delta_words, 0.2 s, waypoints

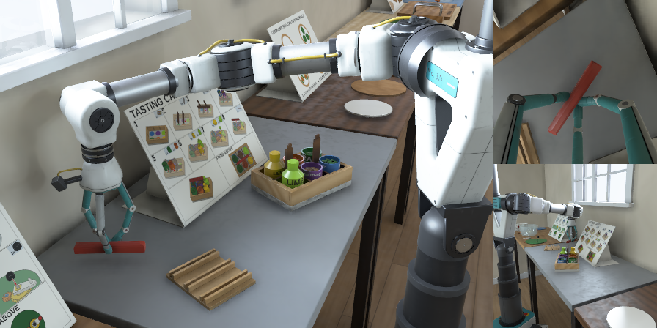R -284 647 938, -1 100 1, -8 -1 100, 11, tips 0 -15 198, 3 9 195, -4 9 196. Base. Camera 693, 0 44 90, 100 0 0

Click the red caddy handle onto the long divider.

R right 47 up 40 away 38 ccw 5 tipright 1 open 38t500537484i466472477m535473477 B500500500
